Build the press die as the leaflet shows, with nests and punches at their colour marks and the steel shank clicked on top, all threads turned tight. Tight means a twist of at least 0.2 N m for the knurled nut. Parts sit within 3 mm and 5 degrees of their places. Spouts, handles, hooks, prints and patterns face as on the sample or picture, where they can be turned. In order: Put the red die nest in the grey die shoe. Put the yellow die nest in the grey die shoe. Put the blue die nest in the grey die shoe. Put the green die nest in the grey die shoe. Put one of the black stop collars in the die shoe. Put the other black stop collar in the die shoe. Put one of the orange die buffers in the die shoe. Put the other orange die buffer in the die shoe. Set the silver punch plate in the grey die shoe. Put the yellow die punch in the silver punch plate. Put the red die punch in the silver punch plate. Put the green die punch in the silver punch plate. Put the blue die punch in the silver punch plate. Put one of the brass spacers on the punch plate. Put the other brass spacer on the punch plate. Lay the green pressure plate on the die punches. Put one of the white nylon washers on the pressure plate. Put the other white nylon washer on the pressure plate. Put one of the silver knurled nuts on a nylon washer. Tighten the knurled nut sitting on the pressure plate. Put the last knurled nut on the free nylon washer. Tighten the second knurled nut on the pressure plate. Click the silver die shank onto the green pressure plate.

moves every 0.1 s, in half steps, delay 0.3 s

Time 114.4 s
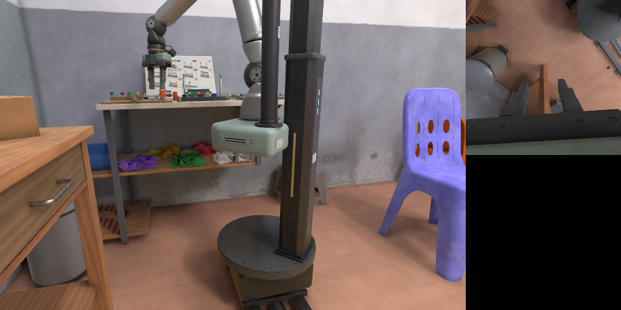C515 R425505517495599491590500457044e504402507

R500540500e500540500
R500540500e500540500
R500536500e501540499
R500538500e500540500
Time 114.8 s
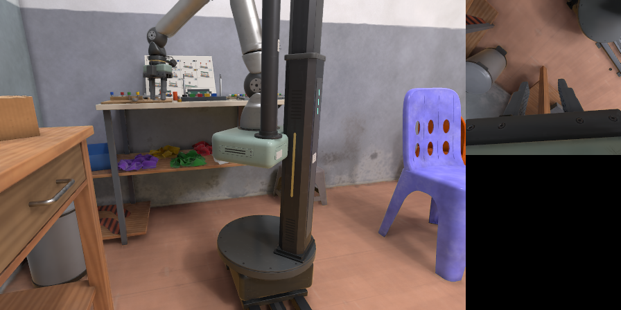C515 R425515517495599491590500457044e504411507

R500538500e500540500
R500542500e500540500
R501540499e500540500
R500538500e500540500
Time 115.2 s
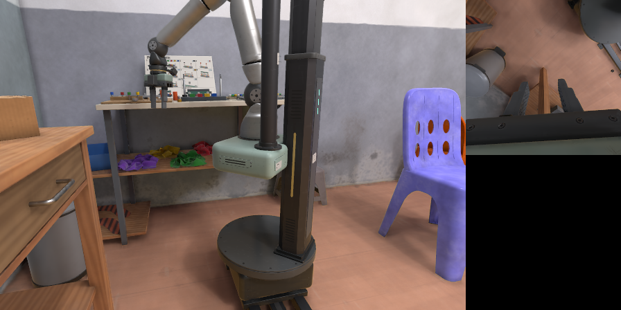C515 R425524517495599491590500456044e504420507

R500540500e499540501
R500542500e499540501
R500538500e500540500
R500536500e501540499
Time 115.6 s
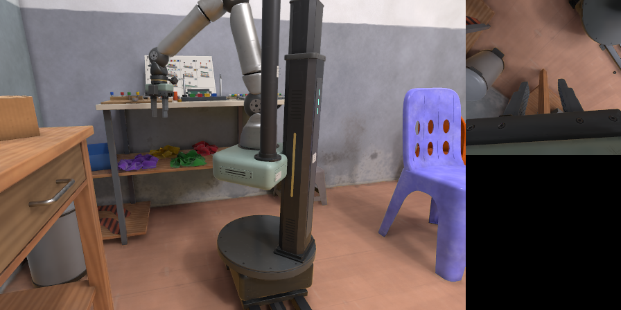C515 R425533517495599491590500457044e504429507

R500540500e500540500
R500542500e499540501
R500540500e500540500
R500540500e500540500
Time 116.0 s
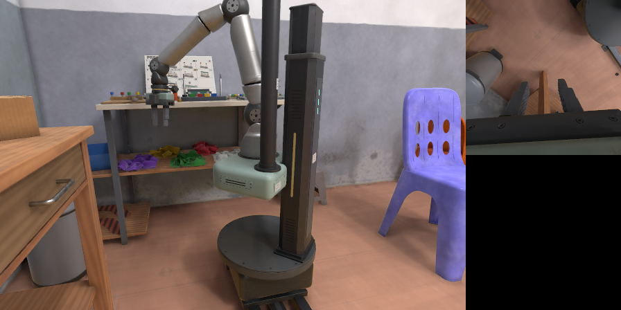C515 R425542517495599491590500456044e504438507

R500540500e500540500
R500538500e501540499
R500538500e501540499
R500540500e500540500
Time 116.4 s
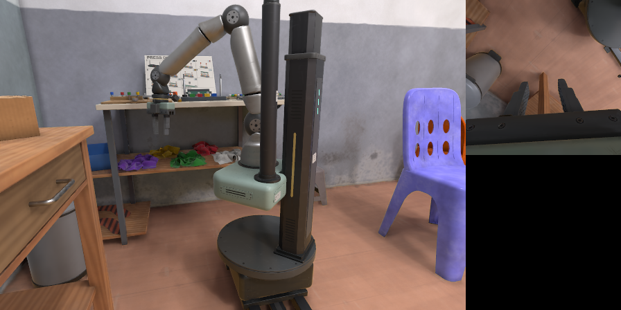C515 R425551517495599491590500457044e504447507

R500540500e499540501
R500540500e500540500
R500542500e500540500
R500540500e500540500
